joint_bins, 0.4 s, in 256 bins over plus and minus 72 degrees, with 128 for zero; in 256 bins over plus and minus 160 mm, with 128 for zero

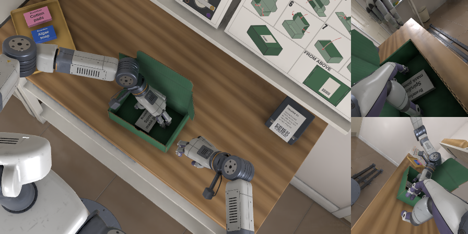R joints 43 65 -55 105 114 -60 -66, 449 -212 974, 0 21 -98, 3 98 21, 36, tips 15 21 124, 24 72 125, 6 72 125, -10 41 66, -21 39 60. L joints 62 25 -83 85 85 -50 -34, 516 -15 883, -1 1 -100, -8 100 1, 96, tips 15 12 123, 24 -105 125, 7 -107 126, -10 -40 66, -21 -39 60. Torso joints 777. Base. Camera 64 -320 2385, 31 15 -94, 60 -80 7

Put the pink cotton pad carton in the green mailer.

128 128 128 128 128 128 129 96 128 128 128 128 128 128 128 128 128 128 128 128 128 128 128 139 141 131 148 131 121 143 255 128 128 128 128 128 128 128 128 128 128 128 128 128 128 128 127 128 128 128
